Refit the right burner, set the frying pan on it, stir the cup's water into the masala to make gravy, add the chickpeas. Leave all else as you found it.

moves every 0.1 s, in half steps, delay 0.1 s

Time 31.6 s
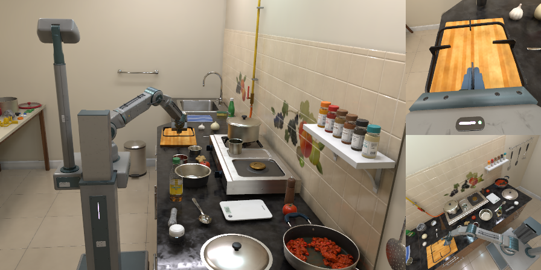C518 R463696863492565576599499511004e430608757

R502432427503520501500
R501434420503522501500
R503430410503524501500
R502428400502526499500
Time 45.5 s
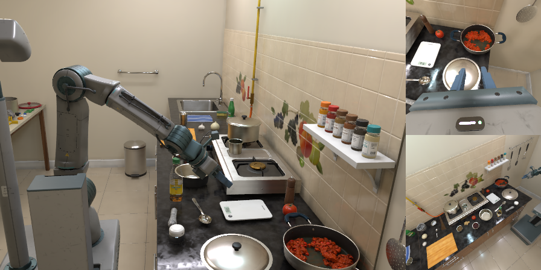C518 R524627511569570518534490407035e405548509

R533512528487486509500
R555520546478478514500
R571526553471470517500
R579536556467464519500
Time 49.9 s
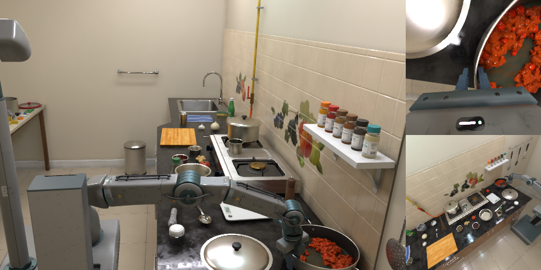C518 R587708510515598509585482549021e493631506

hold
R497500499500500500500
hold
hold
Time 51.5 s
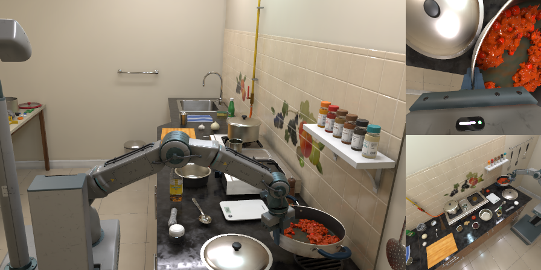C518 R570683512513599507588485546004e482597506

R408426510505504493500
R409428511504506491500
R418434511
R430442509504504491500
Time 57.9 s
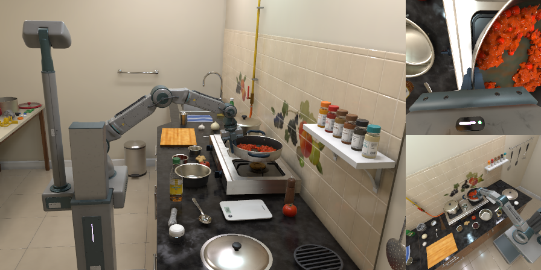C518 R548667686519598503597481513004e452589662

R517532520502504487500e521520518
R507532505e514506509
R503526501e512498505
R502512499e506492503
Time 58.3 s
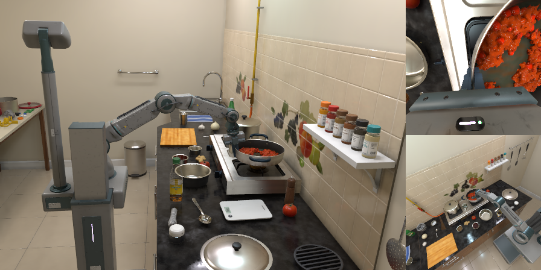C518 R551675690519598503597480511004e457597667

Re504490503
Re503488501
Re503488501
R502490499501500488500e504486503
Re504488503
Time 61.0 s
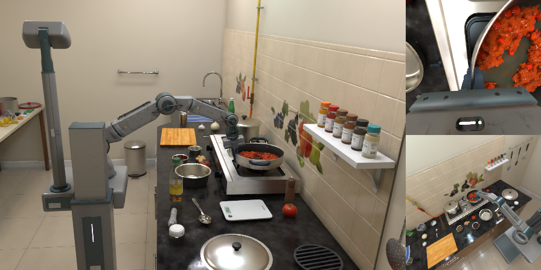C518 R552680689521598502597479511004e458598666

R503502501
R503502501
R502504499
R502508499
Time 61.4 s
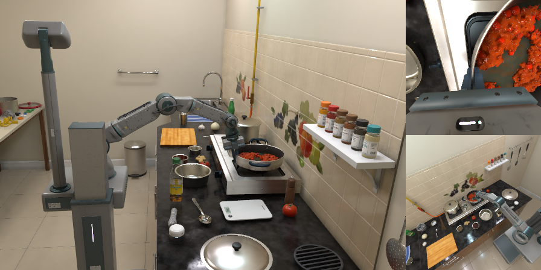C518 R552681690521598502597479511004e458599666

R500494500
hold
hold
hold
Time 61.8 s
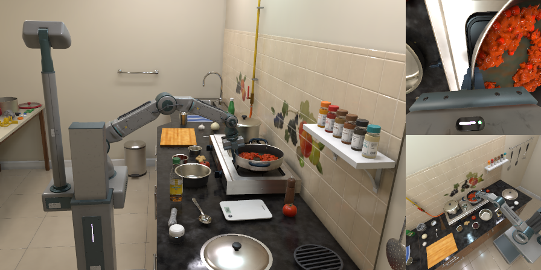C518 R552681690521598502597479511004e458598666

hold
hold
R497492499502500490500
hold
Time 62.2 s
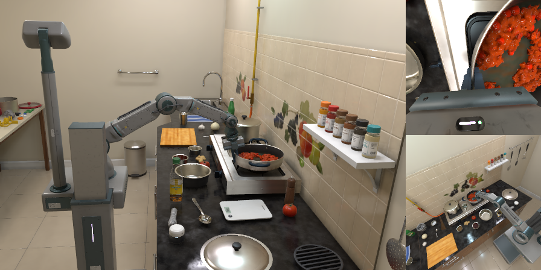C518 R552681690521598502597479511004e458598666

hold
hold
hold
R497492499
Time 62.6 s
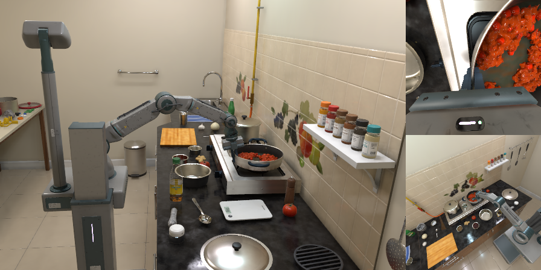C518 R551681689521598502597479511004e457597666

hold
hold
hold
hold
R504498500500500500522
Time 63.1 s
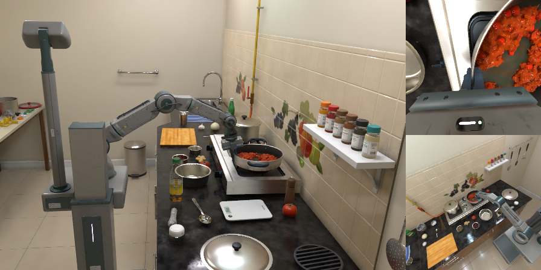C518 R550681689521598502597479511004e457596666

hold
hold
hold
hold
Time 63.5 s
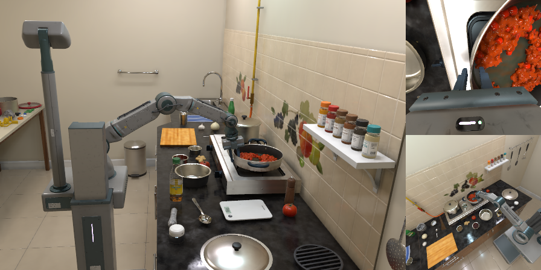C518 R551681689520598502597480511026e457598666

hold
hold
hold
R498500501
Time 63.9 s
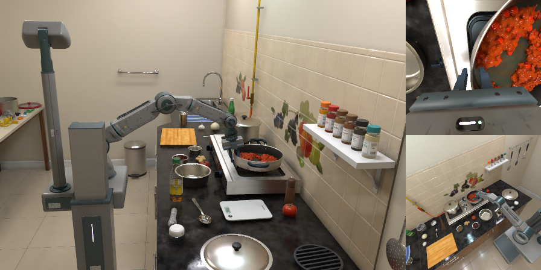C518 R551681689521598502597479511026e457597666

R496504500
hold
hold
hold
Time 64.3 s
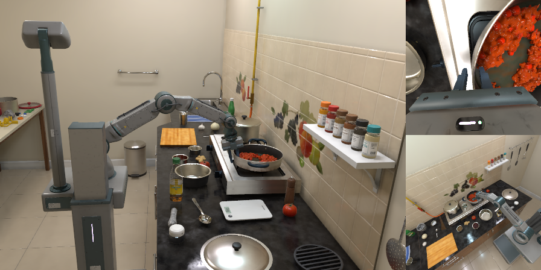C518 R550682689521598502597479511026e457597666

hold
hold
hold
R501476502
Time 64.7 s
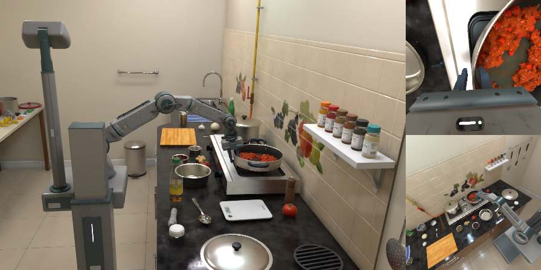C518 R550682689521598502597479511026e457597666

R501452502
R493424504
R481416507504500500500
R472412524513502500500
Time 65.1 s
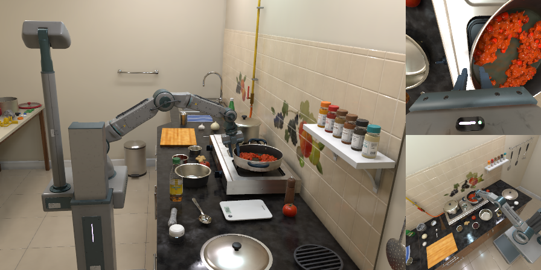C518 R549671690521598503597479511026e455594666

R464422544525504500540
R457434570538506500540
R456446588549510499540
R462462596553518497540
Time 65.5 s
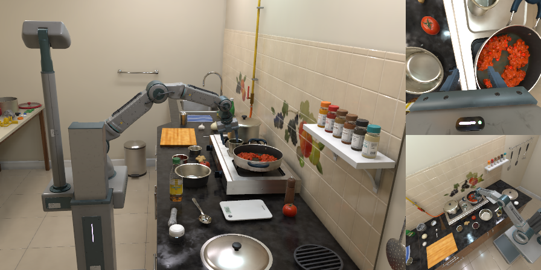C518 R542656700522595522597477503075e448583663

R473480595551528498535e476470476
R489500587548536497500
R502512578543542496500
R510524567538546496500
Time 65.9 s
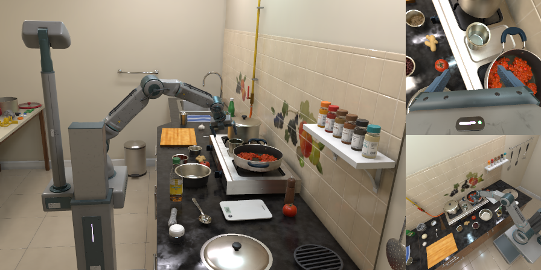C518 R538653718532582547594478475110e443577659

R514530562535548498500
R520534555533550499500
R522534552531550499500
R520532551529548499500
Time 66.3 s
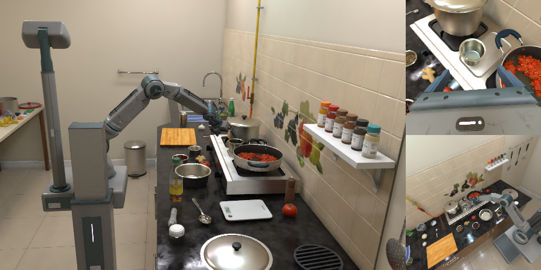C518 R541659731550569552580487441110e443578662

R519532544527546500500
R516524535521536498500
R509516522515524499500
R506506511
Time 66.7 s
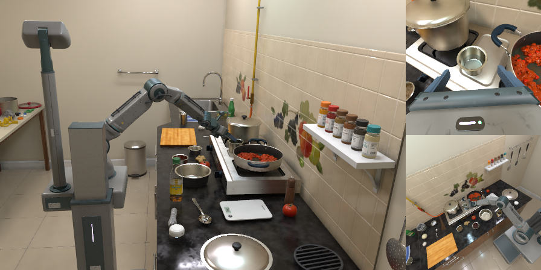C518 R545665739565560547559499420110e446582668

R502502504502504499500
hold
hold
hold
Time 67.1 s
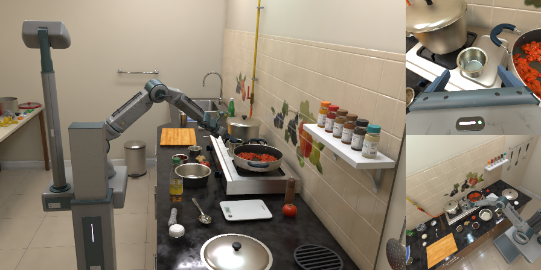C518 R545665740566559546557500418110e446584669

R508516507
R517534516
R529552525499500503500
R535558529
R535554529
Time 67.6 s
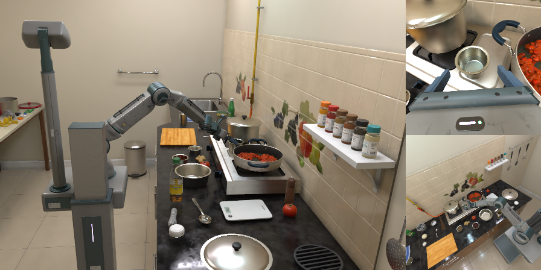C518 R548671742566560546557500418110e449589672

R533546524
R529536521
R526530520
R525526518
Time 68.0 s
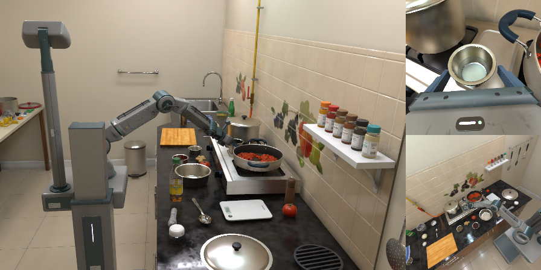C518 R555681747566560545557500418110e454600679

R524522515
R514514509
R505504504
hold
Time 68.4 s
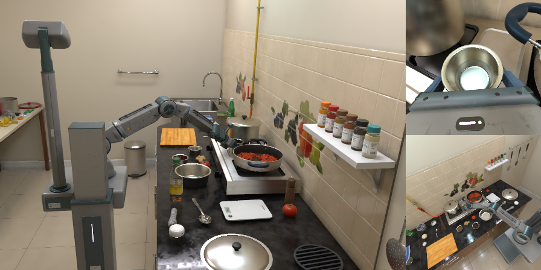C518 R560685751565560546557500418110e455607684

R500498500500500500460
R500500500500500500460
R500500500500500500471
hold
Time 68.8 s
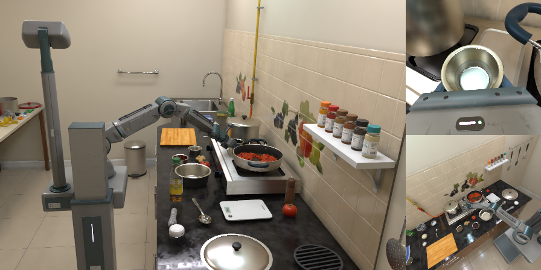C518 R560685751566560545557500418081e455607684

hold
hold
R497480499
R496462497
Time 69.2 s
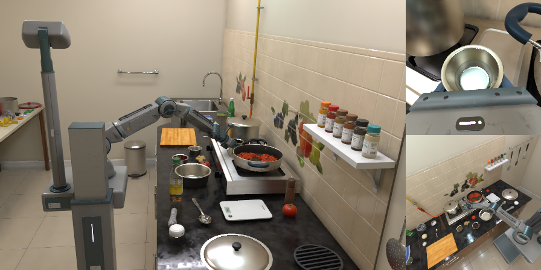C518 R560685751566560545557500418081e455607684

R489444492
R482442482500502500500
R481442467500504500500
R482444453500506500500
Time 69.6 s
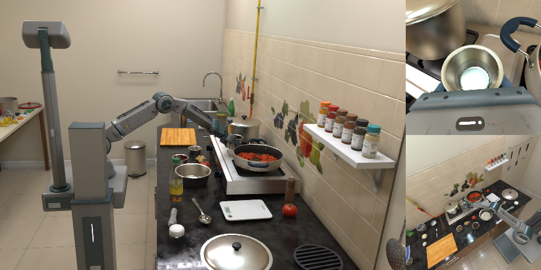C518 R558677749566560545557500418081e452600684

R483444437500510500500
R484440427500512500500
R483440421500514500500
R485440415500514500500
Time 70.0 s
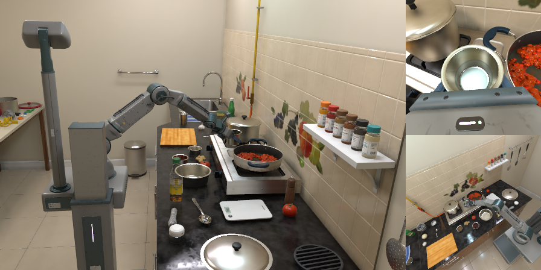C518 R554665738568560541551500414081e446587678

R488444412500514500500
R492446407500516500500
R498454404500516500500
R503462402500514500500
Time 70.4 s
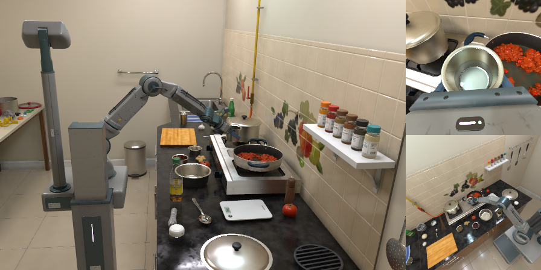C518 R552654720572560534542501409081e438576670

R511474400498514501500
R521484397500514500500
R528496402500512500500
R536508400500510500500
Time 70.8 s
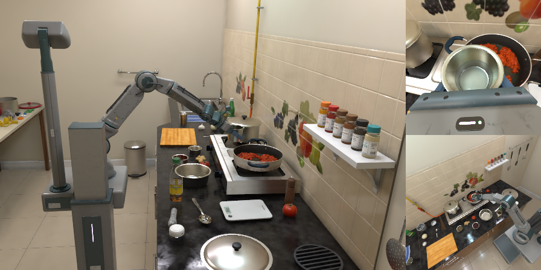C518 R553648700575560527533501406081e435571664

R541516406500510500500
R544522412499508498500
R540522421499508498500e533524447
R535518428500506500500e528522454
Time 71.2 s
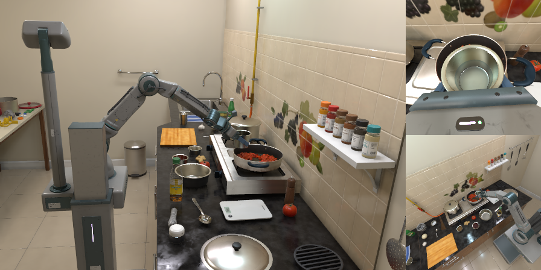C518 R561651681577560522527500404081e440574654

R524512447500504500500
R516506467500502500500
R507504483500502500500
hold
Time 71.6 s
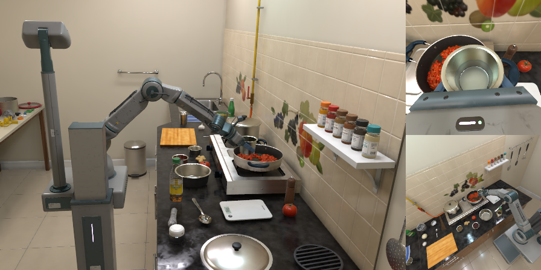C518 R567655669577560519524500403081e445577647

R499498498
hold
hold
R504500503492492502500
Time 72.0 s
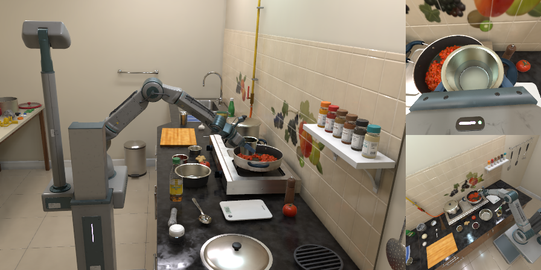C518 R567655669578560519523500403081e445578646

R508500503483484502500
R514504506475478504500
R515504503470474507500
R516506505468472508500
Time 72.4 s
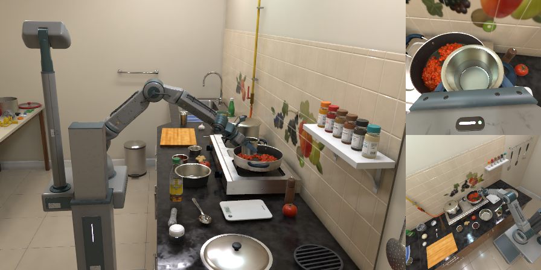C518 R569655669575564519532491406081e446579650

R516504505467472506500
R515506503467472506500
R516502505467470506500
R518502504469470505500
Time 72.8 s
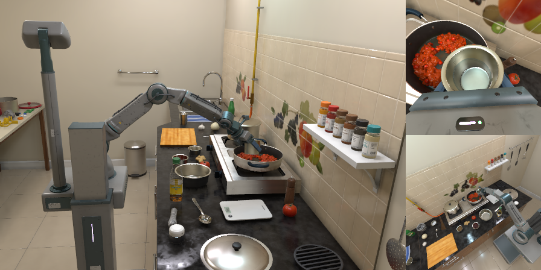C518 R572657670567572518551473418081e450584657

R517502502471470504500
R514502502471472501500
R513500504475474500500
R512500505480476497500
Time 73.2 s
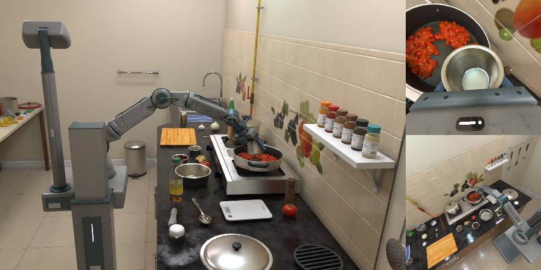C518 R576658671562577515567459438081e454590659

R512498505482476496500
R511498503481476494500
R511498503481478494500
R511498503483478493500
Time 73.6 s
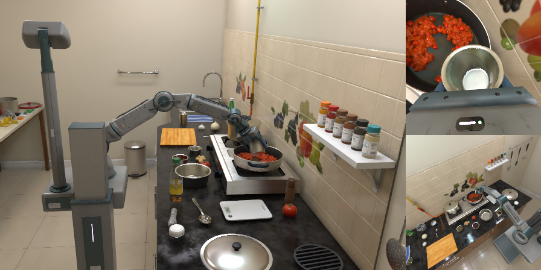C518 R578658672561578514575450457081e457594659

R509496504484478495500
R509498504484478495500
R510498506483478493500
R510500506483478493500
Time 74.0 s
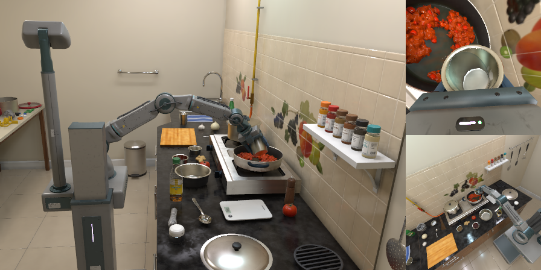C518 R581657672562577514578443475081e458596658

R510498506482478491500
R507500505482478491500
R505502506483478489500
R504502507483480489500
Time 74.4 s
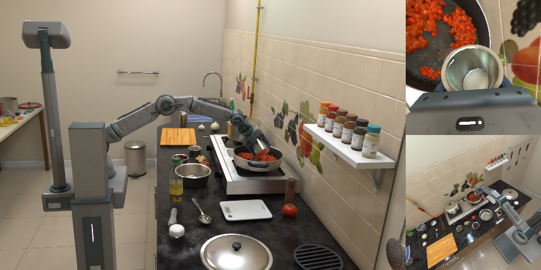C518 R583658674564576514577436495081e459598658

R505502509484480486500
R504502512484480486500
R503506510484480486500
R503504510484480486500
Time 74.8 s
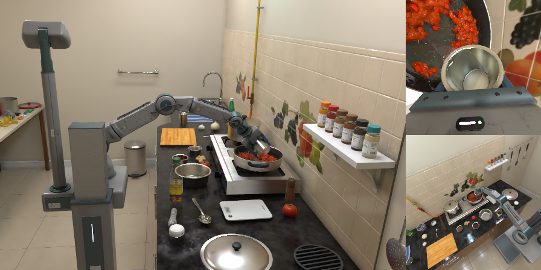C518 R584659675568572515570430514081e459597657

R503504510483482484500
R501502511485482483500
R500502513485482483500
R500500509485482483500
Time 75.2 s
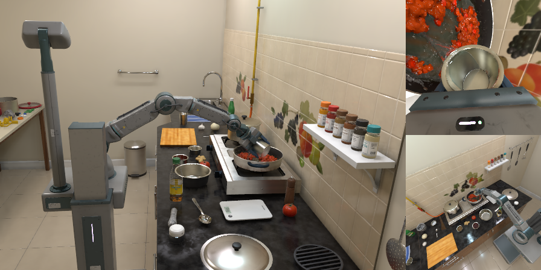C518 R585660678574566516560426531080e458595657

R500500509484484481500
R497496508484486479500
R495494512484488479500
R494492510484488479500
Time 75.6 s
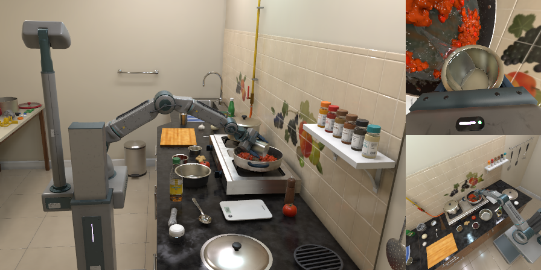C518 R585660680580558517545423546080e457594655

R492492511484488479500
R494492510486488478500
R494492510486488478500
R495494507487490480500
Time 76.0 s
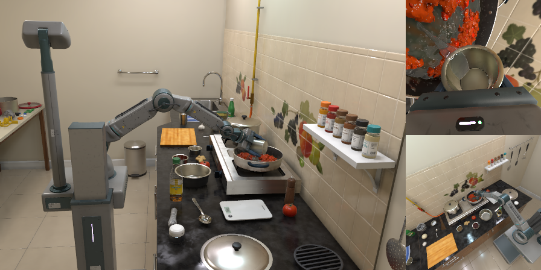C518 R584658682586547519530423557080e456591654

R495494507489492483500
R496496505494496489500
hold
hold
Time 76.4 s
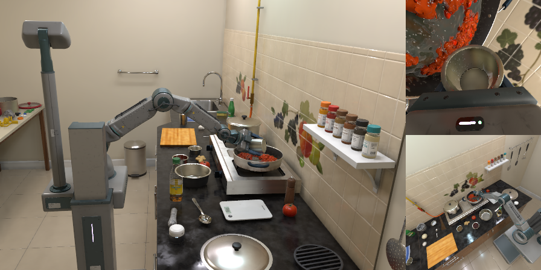C518 R583657683590538520517425564080e455591654

hold
hold
hold
hold
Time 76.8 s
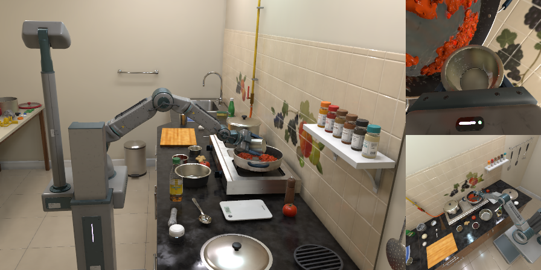C518 R583657683590538520517425564080e455591654

hold
hold
hold
hold
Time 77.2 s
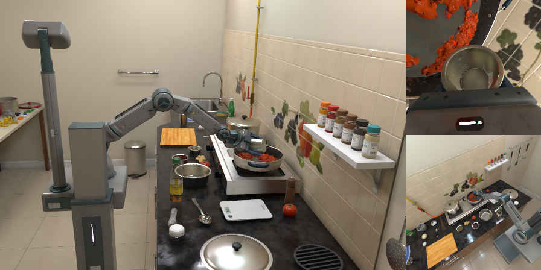C518 R583657683590538520517425564080e455591654

hold
hold
hold
hold
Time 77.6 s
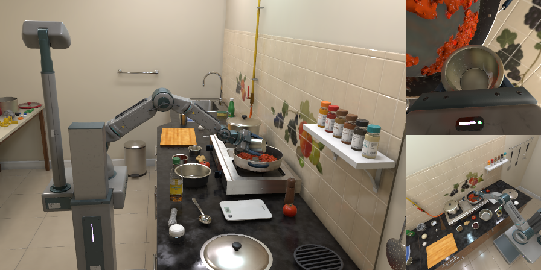C518 R583657683590538520517425564080e455591654

hold
hold
hold
hold
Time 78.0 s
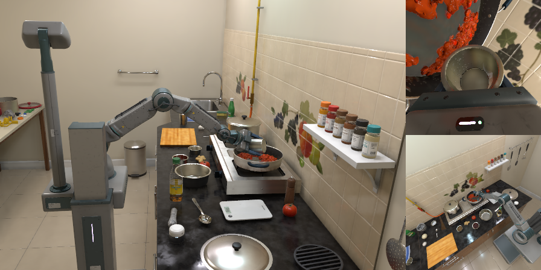C518 R583657683590538520517425564080e455591654

hold
hold
hold
hold
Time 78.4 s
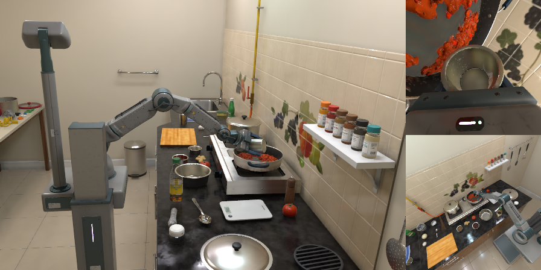C518 R583657683590538520517425564080e455591654

hold
hold
hold
hold
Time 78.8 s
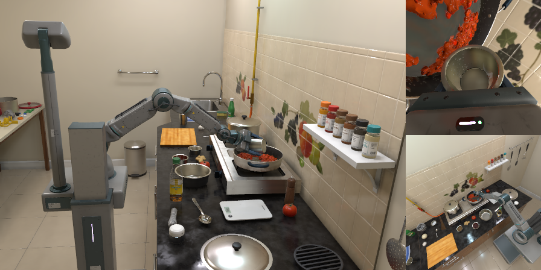C518 R583657683590538520517425564080e455591654

hold
hold
hold
hold
